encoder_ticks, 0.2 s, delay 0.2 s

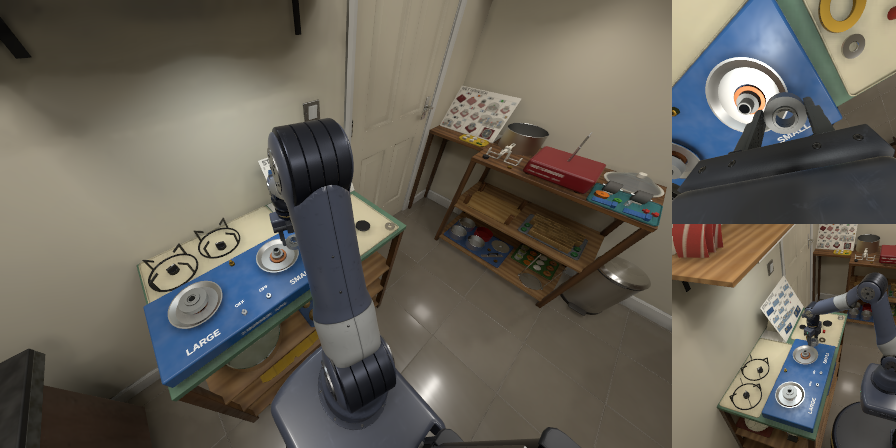R joints 15 33 90 0 58 5, 484 -115 148, -1 -1 -100, -34 -94 1, 56. Torso joints 521. Base. Camera 3 101 729, 54 -46 -71, -64 -76 0
2220,2423,3069,2043,2703,2103,56,521,0,0,2048

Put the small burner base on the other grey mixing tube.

2139,2456,3031,2045,2707,2079,45,521,0,0,2048
